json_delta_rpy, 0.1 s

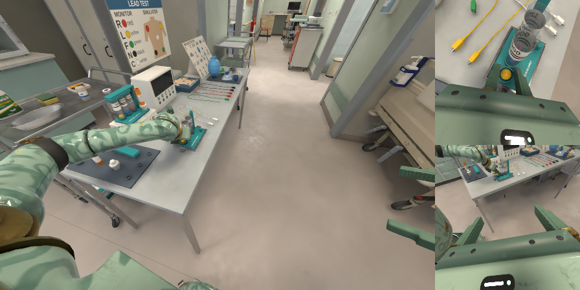R 416 -215 257, 36 82 -45, 93 -32 17, 110. L 588 380 49, 60 23 -76, 35 -94 -1, 31. Base. Camera 187 32 493, 66 28 -70, 39 -92 0

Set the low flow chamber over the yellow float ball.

{"left": {"position": {"x": -7.8, "y": 13.4, "z": 7.9}, "rotation": {"roll": 0.2, "pitch": 0.1, "yaw": 0.5}}}
